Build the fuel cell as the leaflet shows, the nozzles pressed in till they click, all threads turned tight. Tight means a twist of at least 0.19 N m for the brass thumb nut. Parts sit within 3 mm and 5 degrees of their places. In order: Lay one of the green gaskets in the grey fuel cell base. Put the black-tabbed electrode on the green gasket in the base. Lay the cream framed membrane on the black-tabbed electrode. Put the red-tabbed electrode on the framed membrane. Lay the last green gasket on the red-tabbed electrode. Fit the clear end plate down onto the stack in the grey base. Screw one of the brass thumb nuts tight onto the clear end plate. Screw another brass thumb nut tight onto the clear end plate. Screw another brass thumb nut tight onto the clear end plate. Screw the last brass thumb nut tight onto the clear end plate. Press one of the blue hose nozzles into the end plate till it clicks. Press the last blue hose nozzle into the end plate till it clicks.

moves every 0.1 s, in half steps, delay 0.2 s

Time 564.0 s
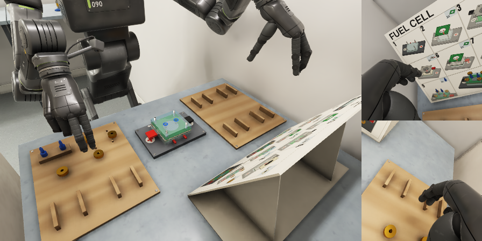C540 R443586343500600500554500416078t515500625i524592625m506594625r490540567l478539560e378586395 L558552373500600500420500560096t515512623i521394624m504394625r487393622l472395602e537544456

R510522538500458500500t500513500i500488500m500488500
R509522540500460500500t500513500i500488500m500488500
R509522540501458498500t500510500i500495500m500494500
R509522540501458498500t500502500i500495500m500495500
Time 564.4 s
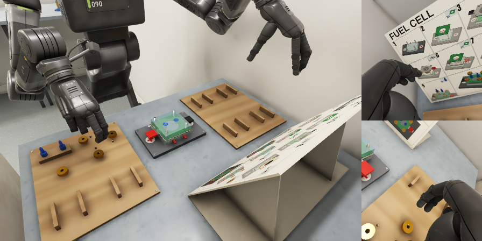C540 R445590349500600499574500433052t515513624i524580625m506580625r490540567l478539560e373587397 L558552373500600500420500560096t515512623i521394624m504394625r487393622l472395602e537544456

R510522538500458500500t500502500i500497500m500497500
R510524538500460500500i500498500m500498500r500500499
R510524538500460500500t500512498i499494499m500494498r500500497l501500498
R509524537500462500500t499500500i500499500m500499500r501500500l501500500
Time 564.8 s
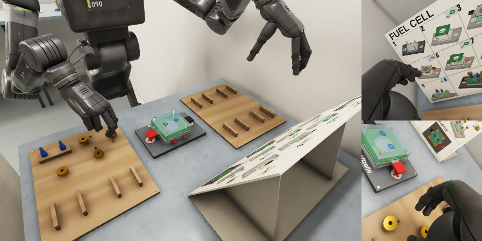C540 R447595357500600499590500457039t515519624i524573625m506573625r490540567l478539560e368587399 L558551373500600500420500560096t515512623i521394624m504394625r487393622l472395602e537544456

R506518531500470500500t500499500r500500501
R502508518501482498500r500500501
hold
hold
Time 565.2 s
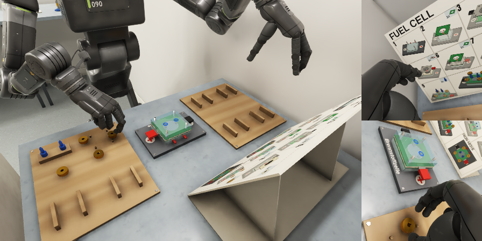C540 R448599363500600500598500479034t515522624i523572625m506572625r490540566l479539559e365587399 L558552373500600500420500560096t515512623i521394624m504394625r487393622l472395602e537544456

hold
R500512500
R500528500
R502534501
